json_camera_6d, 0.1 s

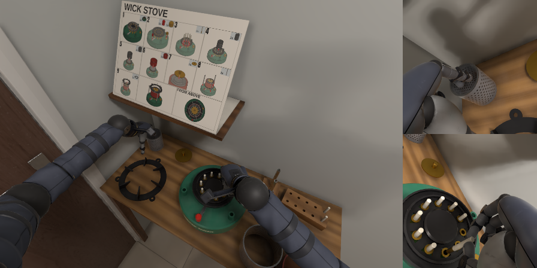R 83 178 656, -2 62 78, -15 -78 61, 0, tips 17 35 106, 19 54 108, 7 44 69, -10 41 61, -22 40 55. L -237 35 851, 0 69 72, -22 70 -68, 94, tips 15 8 124, 24 -102 126, 6 -102 126, -10 -40 66, -22 -39 60. Base. Camera 770, 0 -69 -72
{"right": {"position": [0.083, 0.178, 0.656], "rotation": [-0.988, 0.110, -0.107, -0.153, -0.776, 0.612], "gripper": 0.000, "thumb": [0.017, 0.035, 0.106], "index": [0.019, 0.054, 0.108], "middle": [0.007, 0.044, 0.069], "ring": [-0.010, 0.041, 0.061], "little": [-0.022, 0.040, 0.055]}, "left": {"position": [-0.237, 0.035, 0.851], "rotation": [0.976, 0.154, -0.151, -0.216, 0.705, -0.676], "gripper": 0.094, "thumb": [0.015, 0.008, 0.124], "index": [0.024, -0.102, 0.126], "middle": [0.006, -0.102, 0.126], "ring": [-0.010, -0.040, 0.066], "little": [-0.022, -0.039, 0.060]}, "base": [0.000, 0.000, 0.000]}

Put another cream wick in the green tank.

{"right": {"position": [0.083, 0.181, 0.659], "rotation": [-0.988, 0.110, -0.107, -0.153, -0.776, 0.612], "gripper": 0.001, "thumb": [0.018, 0.038, 0.105], "index": [0.019, 0.052, 0.107], "middle": [0.007, 0.044, 0.069], "ring": [-0.010, 0.041, 0.061], "little": [-0.021, 0.040, 0.055]}, "left": {"position": [-0.237, 0.035, 0.851], "rotation": [0.976, 0.155, -0.151, -0.216, 0.705, -0.676], "gripper": 0.094, "thumb": [0.015, 0.008, 0.125], "index": [0.024, -0.101, 0.126], "middle": [0.006, -0.102, 0.125], "ring": [-0.011, -0.040, 0.066], "little": [-0.021, -0.039, 0.060]}, "base": [0.000, 0.000, 0.000]}
